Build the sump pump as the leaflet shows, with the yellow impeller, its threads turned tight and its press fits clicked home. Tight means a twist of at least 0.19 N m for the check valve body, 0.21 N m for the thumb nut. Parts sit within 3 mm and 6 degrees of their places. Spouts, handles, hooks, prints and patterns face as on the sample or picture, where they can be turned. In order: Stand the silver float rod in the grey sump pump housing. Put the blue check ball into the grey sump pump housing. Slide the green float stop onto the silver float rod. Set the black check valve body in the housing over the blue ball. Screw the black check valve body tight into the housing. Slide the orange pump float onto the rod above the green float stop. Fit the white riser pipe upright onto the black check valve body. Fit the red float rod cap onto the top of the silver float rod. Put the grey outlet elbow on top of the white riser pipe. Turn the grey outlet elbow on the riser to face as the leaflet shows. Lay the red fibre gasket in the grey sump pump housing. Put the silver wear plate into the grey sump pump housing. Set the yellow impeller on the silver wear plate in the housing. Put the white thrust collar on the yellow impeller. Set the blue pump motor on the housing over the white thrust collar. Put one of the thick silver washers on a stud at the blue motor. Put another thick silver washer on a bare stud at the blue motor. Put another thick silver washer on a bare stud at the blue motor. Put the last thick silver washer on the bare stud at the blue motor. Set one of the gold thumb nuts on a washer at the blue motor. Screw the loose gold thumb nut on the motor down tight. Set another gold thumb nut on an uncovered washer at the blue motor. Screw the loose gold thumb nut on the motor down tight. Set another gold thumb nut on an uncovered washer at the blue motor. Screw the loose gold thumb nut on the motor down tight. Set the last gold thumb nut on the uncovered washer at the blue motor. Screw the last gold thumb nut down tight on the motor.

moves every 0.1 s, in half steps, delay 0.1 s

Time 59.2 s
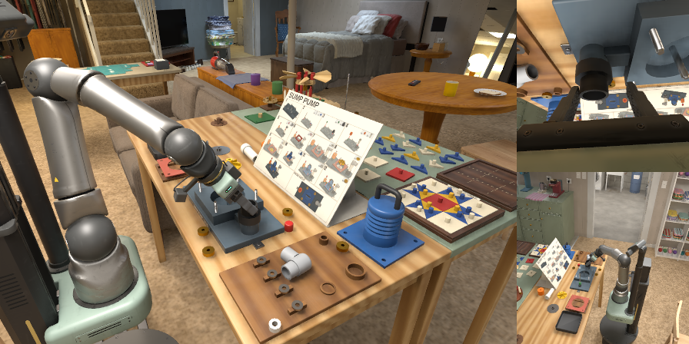C528 R489611425552580529450500587067e379537440

R466502491
R460502497e475514529
R462502511
R469502525
R479502533
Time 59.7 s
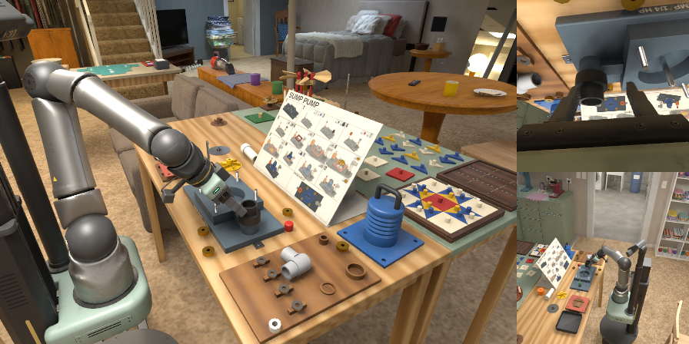C528 R482611424552580529451500587067e374540446

R491500538
R501500536
R515500532e504500506
R527500529
R535500523
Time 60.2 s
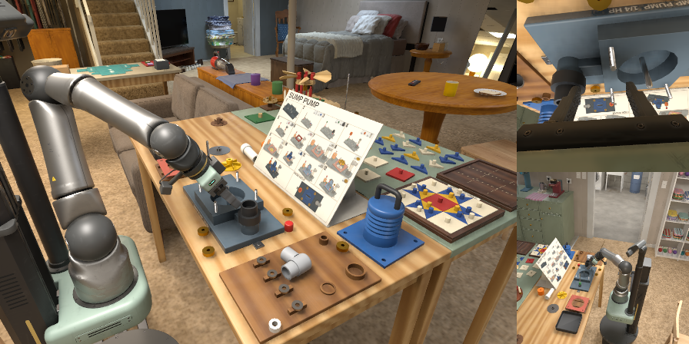C528 R480611433551581529451500587066e369542451

R538498515
R538498503
R538498491
R537498477
R531498461e533488475
